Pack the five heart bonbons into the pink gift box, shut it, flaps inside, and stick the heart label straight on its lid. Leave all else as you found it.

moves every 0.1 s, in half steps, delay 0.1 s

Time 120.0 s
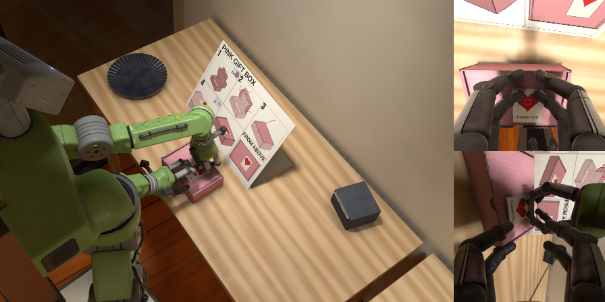C556 R490860461567554551543416533045t519470647i518530647m482530647r482470647e457811354 L504870483509599506560499420013t519514647i518486647m482485647r482514647e427797453

R582474438490500514500 L496492499
R579474441490500514500 L494484497500500500500m500495502r500505502
R564476453491500509500 L479482491497500505500m500501500r500499500
R544482466493500505500 L464484485493500509500m500505498r500494498
R524490481 L470492488m500506498r500493498
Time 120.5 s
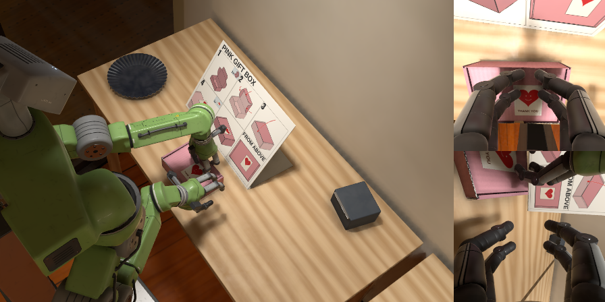C556 R510854446560565547552424539045t519470647i518530647m482530647r482470647e448804344 L502868482507600505560500420013t519514647i518486647m482479649r482522649e425796453

R507498493498502500500
L498500498m500503499r500497499
hold
Lm500501500
hold
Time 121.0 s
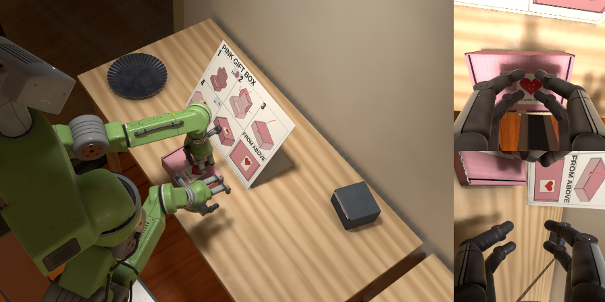C556 R513853443559567545553426540045t519470647i518530647m482530647r482470647e446804344 L498867480504600503561500420013t519514647i518486647m482485646r482515647e424796452

L492502497500500502500
L481508493498500502500
L479516491
L487524494
L496522499
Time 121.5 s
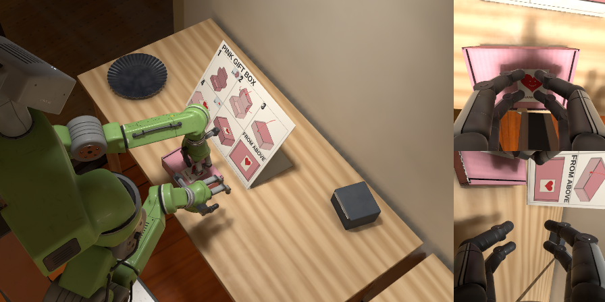C556 R513853443559567545553426541045t519470647i518530647m482530647r482470647e446804344 L496869479503600502561500420013t519514647i518486647m482485647r482515646e422796452

L498512500
L498500498
L498488498
L503482494
L510486484
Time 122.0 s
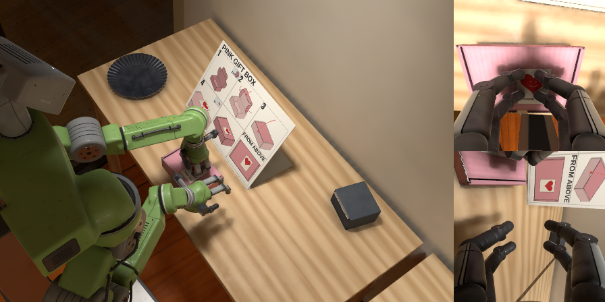C556 R513853443559567545553426541045t519470647i518530647m482530647r482470647e446804344 L495869479503600502561500420013t518514647i518486647m482486647r482515646e422796451

L510500483
L505516489
L501520496
hold
L498500500
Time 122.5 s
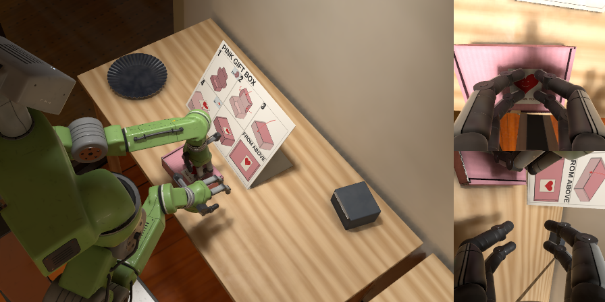C556 R513853443559567545553426540045t519470647i518530647m482530647r482470647e446804344 L497871476503600502561500420013t518514647i518486646m482486646r482515646e423797451

L498488500
L491482495
L477486483
L473502479
L482516488
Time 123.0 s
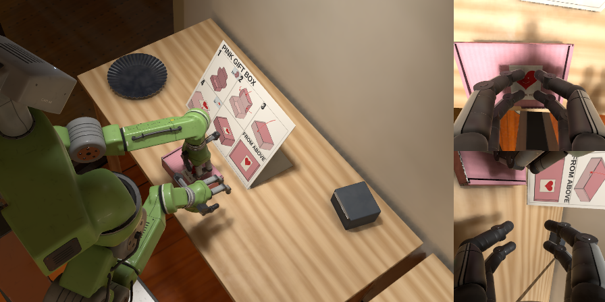C556 R513853443559567545553426541045t519470647i518530647m482530647r482470647e446804344 L495869474503600502561500420013t518514647i518486647m482486647r482515646e419796449

L494520497
L500514500
L500500500
L500488500
L495482507
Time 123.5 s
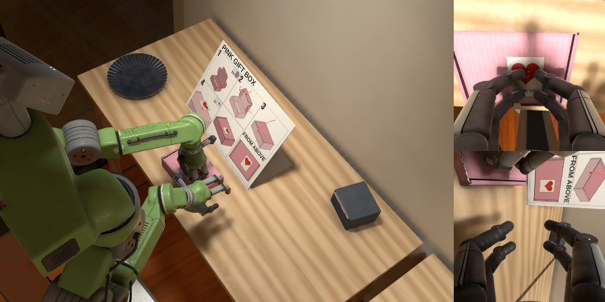C556 R513853443559567545553426540045t519470647i518530647m482530647r482470647e446804344 L494871474503600502561500420013t518514647i518486647m482486646r482515646e419797449

L488484516
L484500516
L489516508
L494522501
L500512500
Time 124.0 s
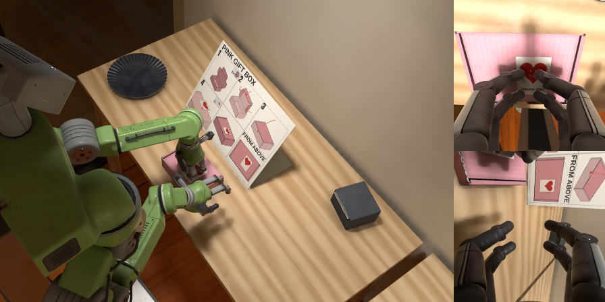C556 R513853443559567545553426540045t519470647i518530647m482530647r482470647e446804344 L492870476503600502561500420013t518514647i518485647m482485647r482515646e418797450

hold
L500506500
hold
hold
L500484500t500507500i500493500m500493500r500506500
L496462503t500514500i500486500m500485500r500514500
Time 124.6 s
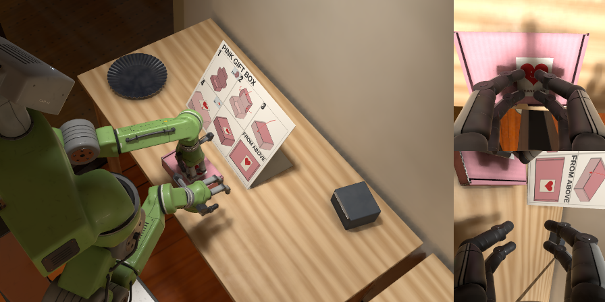C556 R513853443559567545553426540045t519470647i518530647m482530647r482470647e446804344 L492870476503600502561500420015t518515647i518485647m482485647r482515646e418797450

Re500498500 L490440517498500498500t500512500i500488500m500488500r500512500e490494503
L477434537496500499500t500506500i500493500m500493500r500507500e487502510
Re500500500 L464434559494500499500e488510518
L452442577492500499500e489504526
L451446585492500499500e494498531
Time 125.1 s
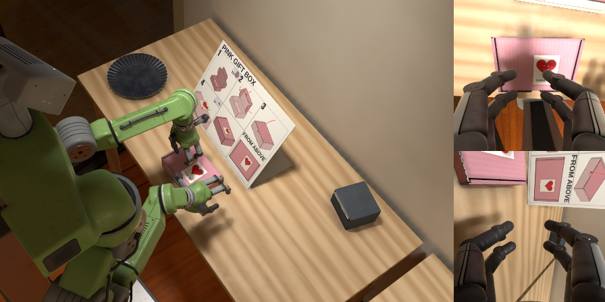C556 R513853443559567545553426540045t519470647i518530647m482530647r482470647e446804344 L487856485505600499561496420037t518527647i518474647m482474647r482526646e415797451

L455450581492500499500e498492533
L463458566e502490530
L472468546496500501500e501486522
L485484522e502490512
Le501496504
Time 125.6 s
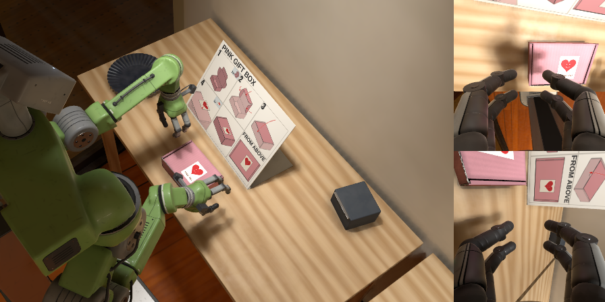C556 R513853443559567545553426541045t519470647i518530647m482530647r482470647e446804344 L477845503506600493560491421037t518527647i518474647m482474647r482526646e414794459

L498500498
hold
hold
hold
hold
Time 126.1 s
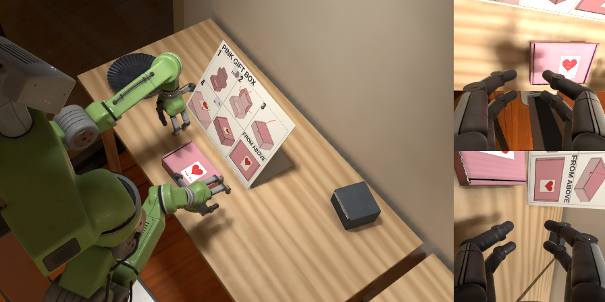C556 R513853443559567545553426541045t519470647i518530647m482530647r482470647e446805344 L477846503505600493560491421037t518527647i518474647m482474647r482526646e414794459

hold
hold
hold
hold
hold
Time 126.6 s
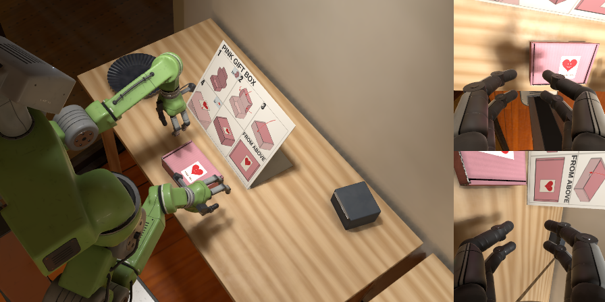C556 R513853443559567545553426541045t519470647i518530647m482530647r482470647e446805344 L477846503505600493560491421037t518527647i518474647m482474647r482526646e414794459

done
